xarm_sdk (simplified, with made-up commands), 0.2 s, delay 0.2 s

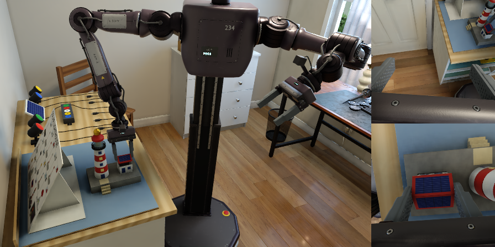R 244 -368 118, 25 11 -96, 41 -91 0, 57. L 491 128 485, 17 -75 -63, -98 -19 -4, 110. Base. Camera 1272 -140 879, -87 2 -50, 0 100 5
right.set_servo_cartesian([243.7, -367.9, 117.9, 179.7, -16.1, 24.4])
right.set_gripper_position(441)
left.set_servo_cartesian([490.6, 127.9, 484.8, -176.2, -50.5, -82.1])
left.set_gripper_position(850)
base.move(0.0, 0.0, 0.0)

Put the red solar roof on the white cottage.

right.set_servo_cartesian([244.5, -366.2, 105.4, 179.8, -16.1, 24.4])
right.set_gripper_position(403)
left.set_servo_cartesian([490.7, 127.7, 484.7, -176.3, -50.6, -82.1])
base.move(-0.1, 0.0, 0.0)
